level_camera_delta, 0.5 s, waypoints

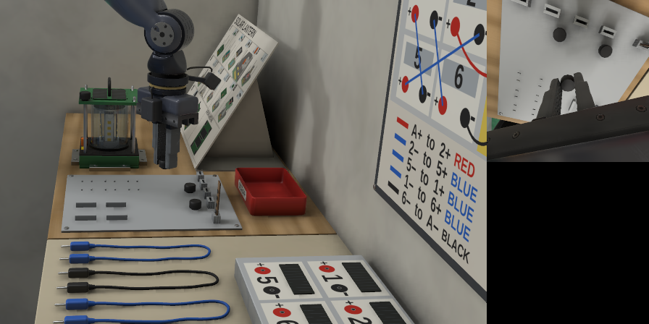R -110 405 1210, 0 100 0, 72 -1 -70, 21. Base. Camera 1283, 2 31 95, 100 -7 0

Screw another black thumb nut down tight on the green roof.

R462436598500398500480 B500500500
